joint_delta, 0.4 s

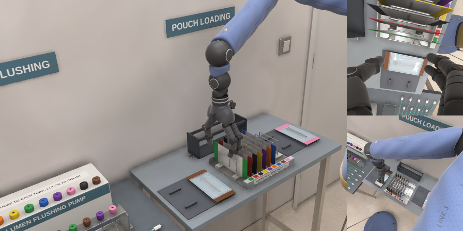R joints 101 25 -119 116 -64 -1 9, 630 -64 154, -1 -1 -100, -98 18 1, 93, tips 0 -59 177, 15 57 178, -15 58 178. Torso joints 863. Base. Camera 21 936 859, 57 -69 -44, -79 -61 -6

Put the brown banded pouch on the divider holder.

R506438488458529519223501t500500500i500500500m500500500 B500500500
